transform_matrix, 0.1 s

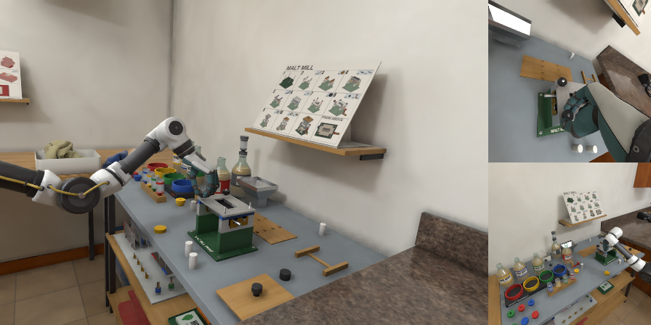R 588 -542 153, 2 1 -100, 48 -87 0, 18, tips 16 29 124, 21 60 126, 5 63 125, -13 55 122, -28 57 109. Base. Camera -218 -1048 471, 89 41 -22, 43 -90 8
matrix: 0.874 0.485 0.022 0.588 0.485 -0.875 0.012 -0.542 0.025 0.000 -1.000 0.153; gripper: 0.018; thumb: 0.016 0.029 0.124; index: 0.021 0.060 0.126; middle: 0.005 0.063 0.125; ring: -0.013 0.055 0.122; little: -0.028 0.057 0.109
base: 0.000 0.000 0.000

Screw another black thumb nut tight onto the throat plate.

matrix: 0.998 0.052 0.016 0.588 0.052 -0.999 -0.008 -0.544 0.016 0.009 -1.000 0.153; gripper: 0.003; thumb: 0.017 0.043 0.120; index: 0.021 0.052 0.123; middle: 0.005 0.057 0.123; ring: -0.013 0.056 0.122
base: 0.000 0.000 0.001
